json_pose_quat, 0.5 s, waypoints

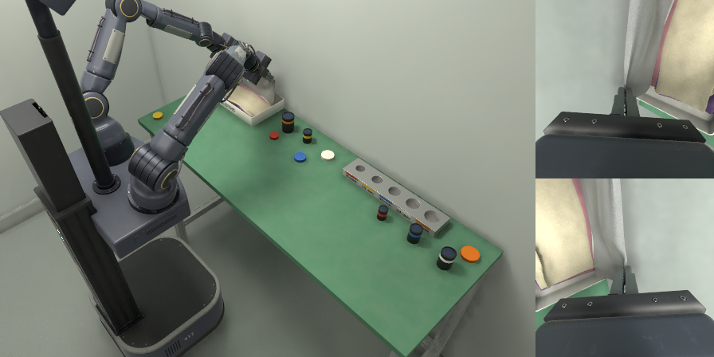R 697 18 985, 66 2 -75, 75 3 66, 2. L 690 209 984, 67 2 -75, -75 -2 -67, 2. Base. Camera -307 -1140 2002, 45 53 -72, 75 -66 -2
{"right": {"position": [0.697, 0.018, 0.985], "rotation": [0.245, 0.649, 0.673, 0.255], "gripper": 0.002}, "left": {"position": [0.690, 0.209, 0.984], "rotation": [0.255, -0.671, 0.650, -0.248], "gripper": 0.002}, "base": [0.000, 0.000, 0.000]}

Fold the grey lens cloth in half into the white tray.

{"right": {"position": [0.680, 0.018, 0.966], "rotation": [0.234, 0.656, 0.677, 0.239], "gripper": 0.003}, "left": {"position": [0.674, 0.208, 0.965], "rotation": [0.242, -0.678, 0.654, -0.231]}}
